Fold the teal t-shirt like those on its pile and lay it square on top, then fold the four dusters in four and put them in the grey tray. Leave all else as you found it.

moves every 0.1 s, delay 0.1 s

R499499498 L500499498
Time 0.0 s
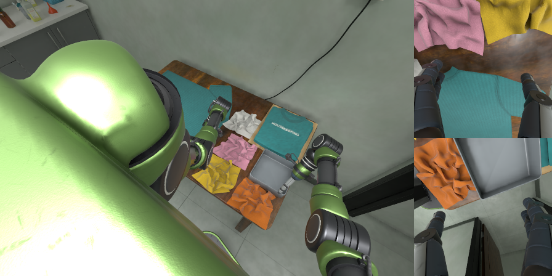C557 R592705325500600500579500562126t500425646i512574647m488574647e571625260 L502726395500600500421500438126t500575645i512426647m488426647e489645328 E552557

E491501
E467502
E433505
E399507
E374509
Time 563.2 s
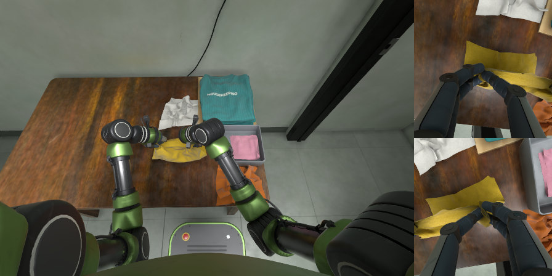C560 R489677345500596529599505485000t500494647i512506648m488506648e552651258 L452678345501596529599494515000t500506647i512494648m488493648e450652246 E500560

R501524472 L500523472498501501500
R501522472497499500500 L500522472497501501500
R501521473 L500520473
R501520473497499499500 L500519474497501501500
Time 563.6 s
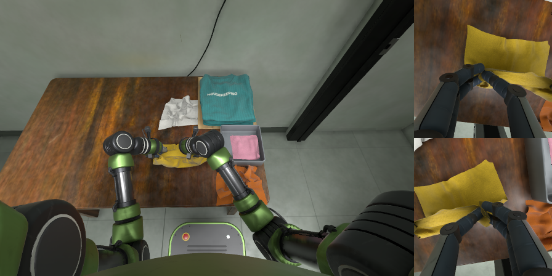C560 R489685337500597526599504486000t500494647i512506648m488506648e555652251 L452685336501596526599495514000t500506647i512494648m488493648e451652237 E500560

R501519473 L500518474
R501518473497499499500 L500517474498501501500
R501517474 L500516475498501501500
R501516475498499499500 L500515476
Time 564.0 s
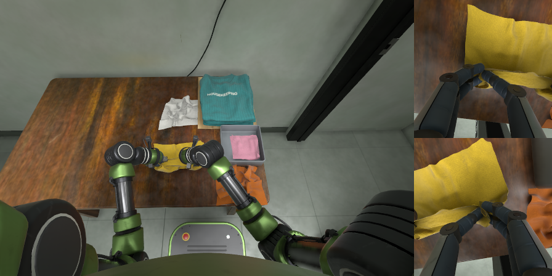C560 R489691329500597524599503486000t500494647i512506648m488506648e559652246 L452691329500597524599497513000t500506647i512494648m488493648e453651230 E500560

R501514477498499499500 L500513478498500501500
R501511480 L500511481498500500500
R501509484 L500508485
L500505490
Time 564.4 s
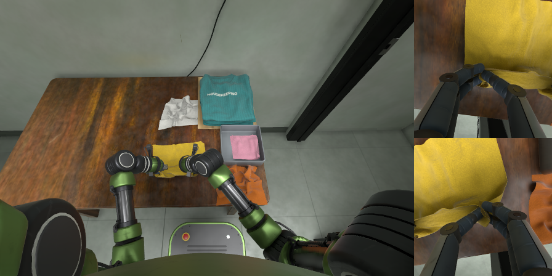C560 R489695322501598521599502487000t500494647i512506648m488506648e562652242 L452696321500598522599497513000t500506647i512494648m488493648e455649223 E500560

hold
L500500498500500501500
hold
hold
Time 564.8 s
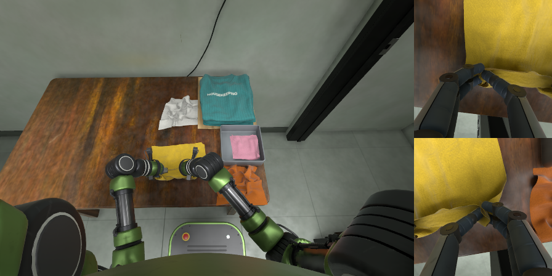C560 R489696320501598521599502487000t500494647i512506648m488506648e563652242 L452697319500598521599497512000t500506647i512494648m488493648e456649222 E500560

hold
R500496499 L500496500
R500492501 L500492501
R500487503 L500487503500499500500
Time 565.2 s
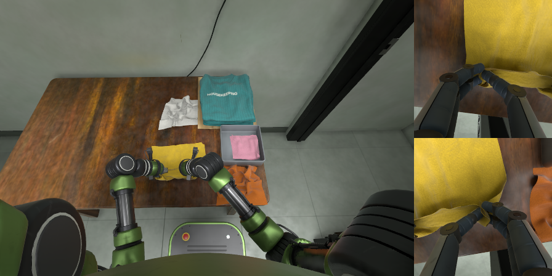C560 R489696320501598521599502487000t500494647i512506648m488506648e563652241 L452696319500598521599498512000t500506647i512494648m488493648e455649222 E500560

R501484505500499500500 L500483505
R501481508 L500481507
R501480511 L500479509500499500500
R500481514499498500500 L500480512
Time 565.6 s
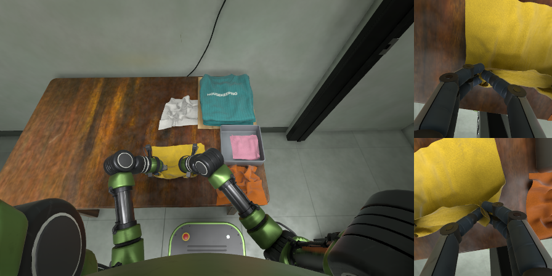C560 R489691322500598521599502488000t500494647i512506648m488506648e562652243 L452692321499598521599498513000t500506647i512494648m488493648e455650223 E500560

R500483517 L500482515500498500500
R500486520499497500500 L500486518
R500488523 L499487522499499500500
R500490526499497500500 L499490524
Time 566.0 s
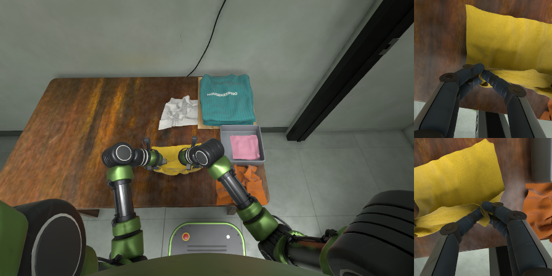C560 R489686327500598520600502490000t500494647i512506648m488506648e558652247 L452686326499598521599498515000t500506647i512494648m488493648e453651228 E500560

R499492527499497500500 L499492525498499500500
R500495527499496500500 L499495525
R499499526498496500500 L499499524498500500500
R499504525498496499500 L499504523498500500500
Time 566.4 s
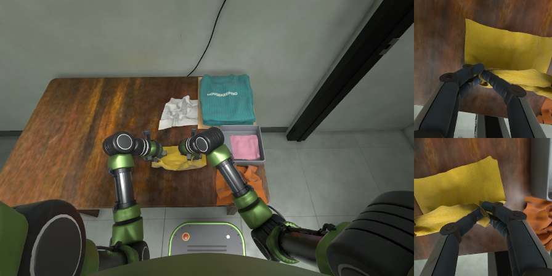C560 R489684337499598519600502495000t500494647i512506648m488506648e553651256 L451684335499598519599498515000t500506647i512494648m488493648e451652240 E500560

R499509524497496499500 L499509523497501501500
R500513523497496499500 L499513522496501501500
R499515523497496499500 L499516521496501501500
R499517522497496499500 L499518519496501501500
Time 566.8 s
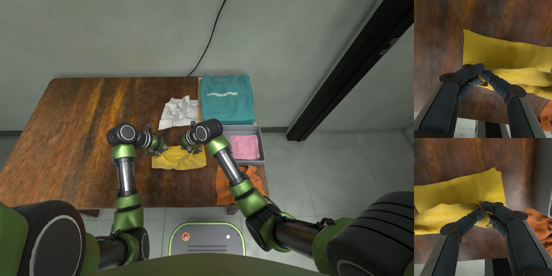C560 R488687344499599515600501499000t500494647i512506648m488506648e550650261 L451687341499599515599499515000t500506647i512494648m488493648e450652246 E500560

R499518520497495499500 L499518517497501501500
R499519518497495499500 L499519516497502500500
R500520517497495499500 L499520514497502500500
R500521515497495499500 L499521513497503500500
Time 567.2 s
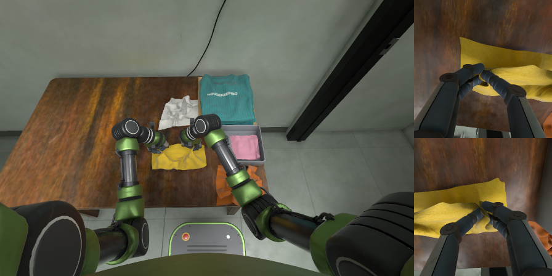C560 R488694351500599511600500504000t500494647i512506648m488506648e546647269 L450694347499599511599500513000t500506647i512494648m488493648e448651254 E500560

R500521514497495499500 L499521512497503501500
R500520511497495499500 L499520509497503501500
R500518508497495499500 L500518507498503501500
R501515505498496499500 L500514505498503501500
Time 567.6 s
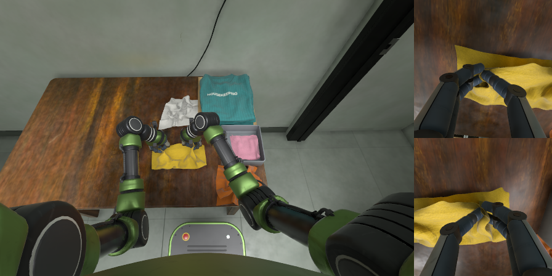C560 R487700354500600508600499509000t500494647i512506648m488506648e545646274 L450700350498600508600501510000t500506647i512494648m488493648e448651258 E500560

R501512503498497499500 L501511503498503501500
hold
L500503500
L500501499
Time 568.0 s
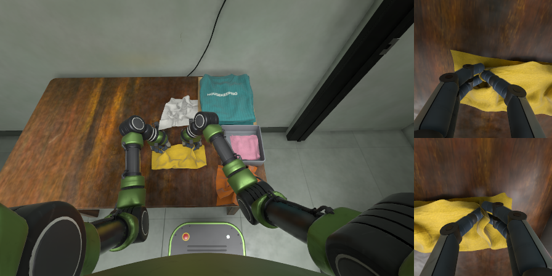C560 R487704356501600506599498512000t500494647i512506648m488506648e543644277 L450704352498600506600502507000t500506647i512494648m488493648e447650261 E500560

R501500499
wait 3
R500502500500498500500 L500502503500504500500
R500505502500496500500 L500505507500508500500
R501508502498495500500 L500507509498510499500
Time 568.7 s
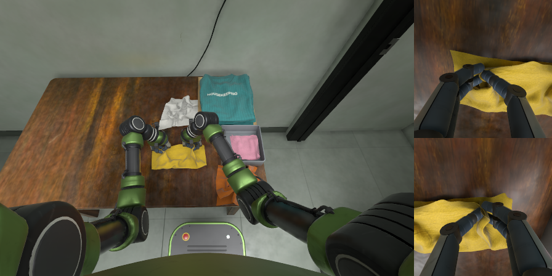C560 R487704356501600506599498513000t500494647i512506648m488506648e543644277 L450704352498600506600502506000t500506647i512494648m488493648e447650262 E500560

R501508503496495500500 L500508508496510499500
R501505502496496500500 L500505505
R501502501
hold
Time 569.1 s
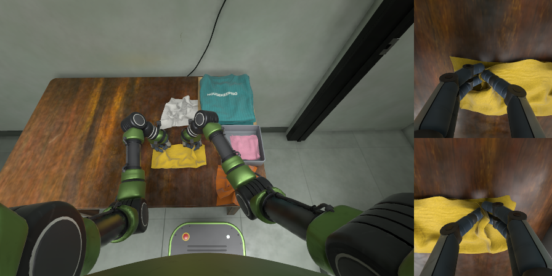C560 R487706357501600503598499518000t500494647i512506648m488506648e542643281 L450706354499600503600501496000t500506647i512494648m488493648e446649268 E500560

R501502499
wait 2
Rt500511494i500493496m500492496 Lt500489494i500507496m500509495
Rt500495498i500506499m500506499 Lt500505498i500494499m500495498
Rt500478499i500521500m500521499 Lt500522499i500479499m500479499
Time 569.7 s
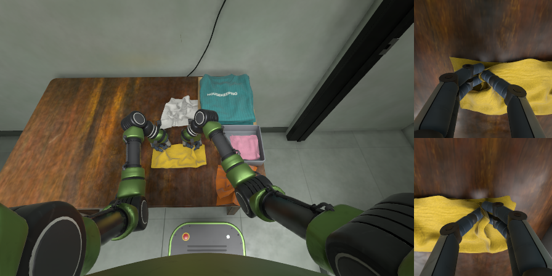C560 R487706357501600502598499519000t500494647i512507647m488507648e542642282 L450706355500600502600501495000t500506646i512493647m488493648e446649269 E500560

Rt500476499i500526500m500522499 Lt500527500i500474500m500478500
Rt500474500i500526500m500527500 L501500499500500500500t500529500i500478500m500477500
Rt500480499i500518499m500520499 Lt500523499m500484499
Rt500484499i500510499m500509500 Lt500517499m500488499
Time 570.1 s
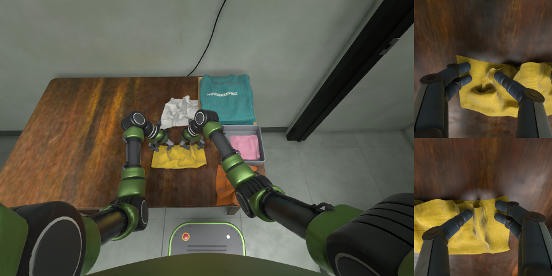C560 R487707357501600502598499519043t500470645i512531647m488530646e542642281 L450707355499600502600501495044t500531645i512470647m488472647e446648269 E500560

Rt500489499i500502500m500501500 Lm500492499
Rt500498500m500499500 Lt500504500i500501500m500498500
R502499499t500510500i500493500m500495500 L499499499t500490500i500506499m500507500
R503499500t500518498i500489499m500491499 L498499499t500482499i500511498m500513499
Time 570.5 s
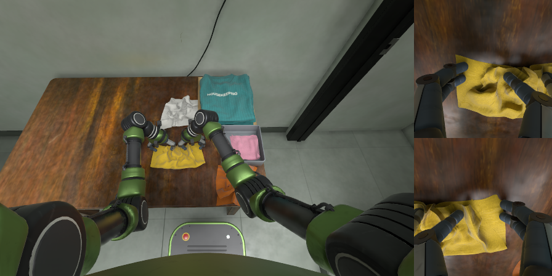C560 R487707357501600502598499519057t500461645i512535646m488535646e542642281 L450707354499600502600501495058t500542645i512468646m488465646e446649269 E500560

R504499500t500519497i500488498m500489498 L497499499t500480497i500512497m500514498
R505499500t500514497i500490498m500490498 L496499500t500486497i500510498m500512498
R505499500t500507500i500494500m500494500 L496499500t500493500i500506500m500507500
R506499500t500501502 L496499500t500499501
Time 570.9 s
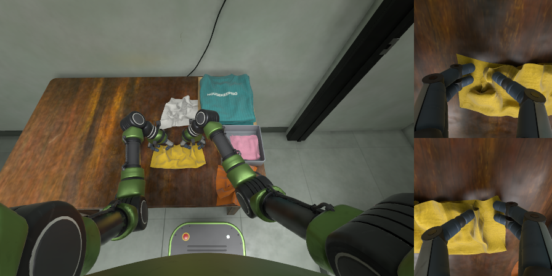C560 R488707357501600502598499519028t500479642i512524645m488524644e542642281 L449707354500600502600501495027t500523642i512480644m488478644e446648269 E500560

R505500500i500499501 L496499500t500512503i500486502m500488502
R505500500m500499501 L496499499i500486502
R505500500t500499501 L496499499
R506499500i500500501m500500501 L496500499
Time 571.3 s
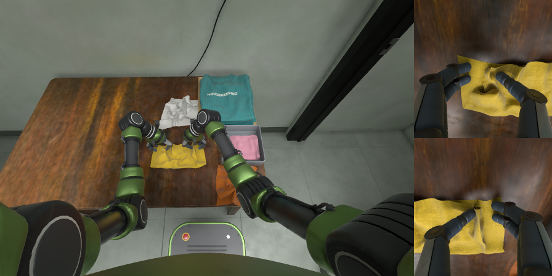C560 R490707357501600502598499519027t500479644i512522646m488522646e543643281 L447707355500600502600501495044t500532645i512470646m488471646e445648269 E500560

R506499500t500499501 L495500500
R505499500 L495499500
R505500500 L496499499i500499500m500498500
R504500500 L497500499
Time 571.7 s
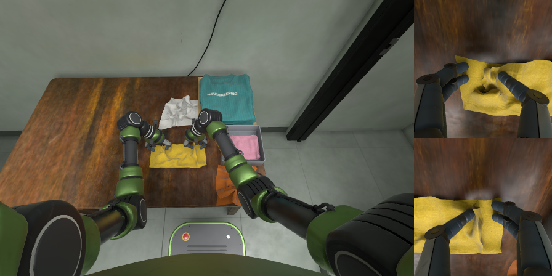C560 R491707357501600502598499519028t500477645i512522646m488522646e544643281 L446707355500600502600501495049t500534645i512468647m488468646e445648269 E500560

R504500500 L497500499
R504499499
L498499499
Lm500499501
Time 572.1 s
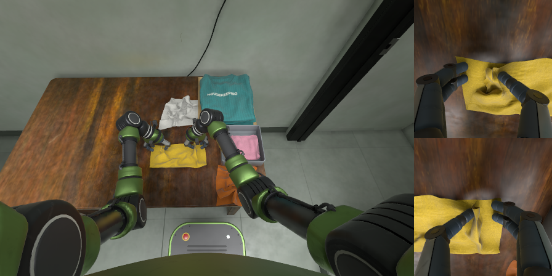C560 R492707358501600502598499519029t500477645i512522646m488522646e544643281 L445707355500600502600501495050t500534645i512467646m488467646e445648270 E500560

hold
hold
R500499499501500496500 L501498499500500504500
R500498499501500492500 L502497499500500508500
R499497499502500489500t500499500i500501500 L503496499501500512500
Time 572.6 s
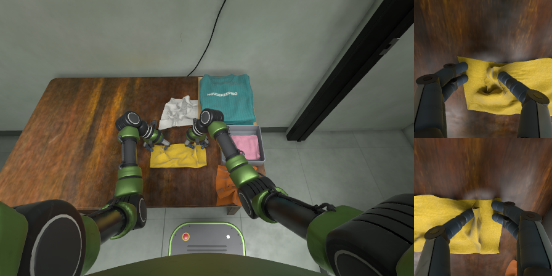C560 R493707357503600502598497519029t500477645i512522646m488522646e544643281 L445707355498600502600502495051t500535645i512467646m488467647e445648269 E500560

R499496499502501487500t500499500 L503495499501500513500
R499497499503501487500m500501500 L502495499501500513500
R501497500503500488500 L500495500501500512500t500499500
R503498500502500492500 L497497500
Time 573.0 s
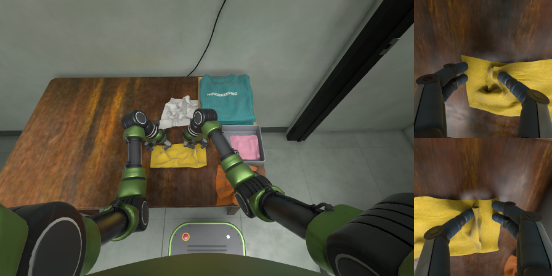C560 R493706357516599504597484518030t500476645i512523646m488523646e540642282 L445705355484599503599516495051t500535645i512467646m488467647e447649268 E500560

R506498501 L495498500
R508499501 L493499500500500502500
R509499501t500501500 L491499500
R510500501 L490499500
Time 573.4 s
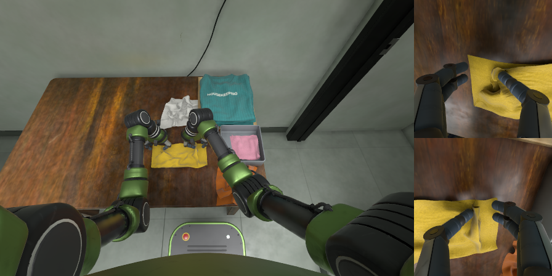C560 R494705358521598506596478518031t500475645i512523646m488523646e540642282 L443705355479598503598521495051t500535645i512467646m488467647e447649268 E500560

R511500501 L489499501
R513500501t500503500 L488499501t500498500
R513500502 L487500501
R513501502 L487500501t500494500
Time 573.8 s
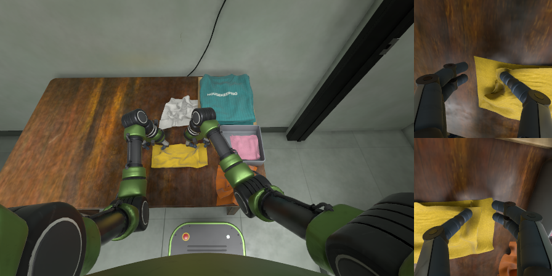C560 R497705359520598506596479518035t500471646i512523646m488523646e542642281 L440705355479598503598521495056t500540646i512467646m488467647e446648269 E500560

R514502502t500509498 L486500501t500490500
R515503502t500512498 L486501501t500486499
R515503502t500515497 L485501501t500481499
R516503502t500519496 L484501501t500477498
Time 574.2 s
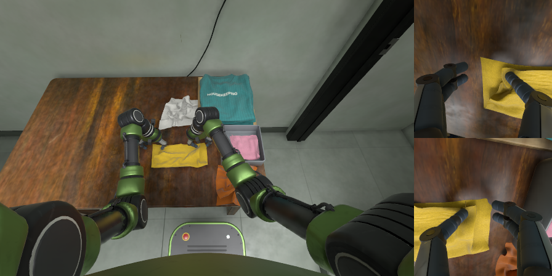C560 R499704360519598506596480518042t500464647i512523646m488523646e542642282 L437704356480598503598520495064t500548646i512467646m488467647e445648270 E500560

R517504502t500524495 L483501501t500472497
R518504502t500528494 L482501501t500467497
R519504501t500533493 L482501500t500462496
R517503501t500533492 L484502500t500462494
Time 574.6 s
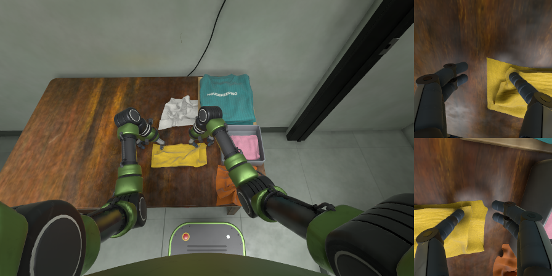C560 R502704360518598506596481518045t500461647i512523646m488523646e544643281 L434704357481598503598519495066t500550646i512467646m488467647e444648271 E500560

R508499501t500501500 L492500500t500501500
Rt500489504 L496499500t500514503
R502499499t500486504 Lt500517504
Rt500491502
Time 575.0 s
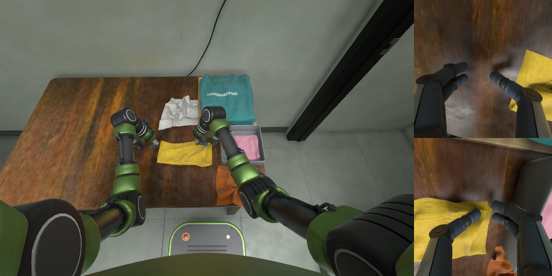C560 R506705361521598506596478518024t500482644i512523646m488523646e545643281 L430705356479598503598521495043t500527645i512467646m488467647e444648271 E500560

hold
Rt500498501 Lt500502500
Rt500498501
R501498499t500492501i500505500m500505500 L501497499t500499500i500501500m500501500
R500495499500500501500t500491501 L501493499500500498500t500494499i500504500m500505499
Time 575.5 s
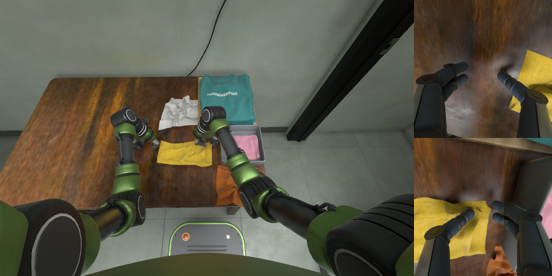C560 R506705361521598506596478518029t500477645i512523646m488523646e545643281 L430705357479598503598521495050t500534646i512467646m488467647e444648271 E500560

R500492499500500502500t500491500m500504500 L503488499500500497500t500489498i500508499m500509498
R499488499499500504500t500494500 L504485499500500495500t500484496i500512498m500513497
R498485500499500505500t500500499 L507483499500500494500t500500501i500501500m500501500
R497484500499500505500t500503500 L510483499500499494500i500498501
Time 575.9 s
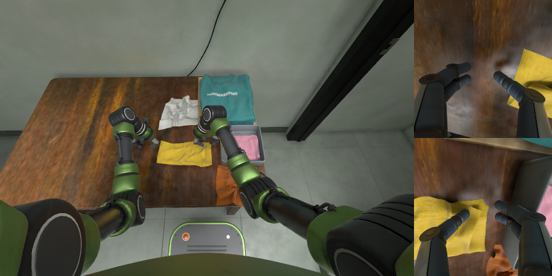C560 R506703360519598505596481518043t500467646i512528647m488528646e545643281 L430702356482598503598518495028t500522643i512476645m488476645e443647271 E500560

R496485501499501505500 L512484499501498494500
R494486501499502505500 L515485499501498493500m500498501
R492486502500503506500 L517486499502497493500
R490487502500504506500 L519488498503497493500
